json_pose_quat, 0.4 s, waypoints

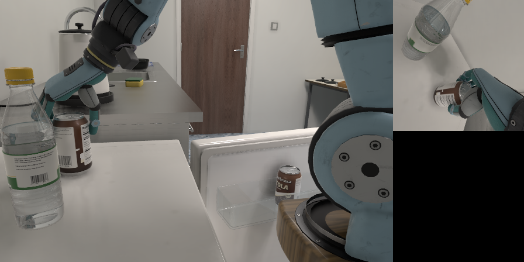R 632 -362 937, 7 -27 -96, 97 24 0, 58, tips 15 12 124, 21 85 125, 4 86 125, -13 81 122, -27 83 109. Camera 498 219 1100, -18 -94 -28, -98 18 1
{"arm": {"position": [0.632, -0.362, 0.937], "rotation": [0.110, 0.610, 0.780, -0.085], "gripper": 0.058, "thumb": [0.015, 0.012, 0.124], "index": [0.021, 0.085, 0.125], "middle": [0.004, 0.086, 0.125], "ring": [-0.013, 0.081, 0.122], "little": [-0.027, 0.083, 0.109]}}

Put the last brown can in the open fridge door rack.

{"arm": {"position": [0.629, -0.363, 0.958], "rotation": [0.109, 0.610, 0.780, -0.085], "gripper": 0.043, "thumb": [0.018, 0.051, 0.114], "index": [0.020, 0.061, 0.121], "middle": [0.004, 0.072, 0.122], "ring": [-0.012, 0.075, 0.120], "little": [-0.027, 0.080, 0.109]}}
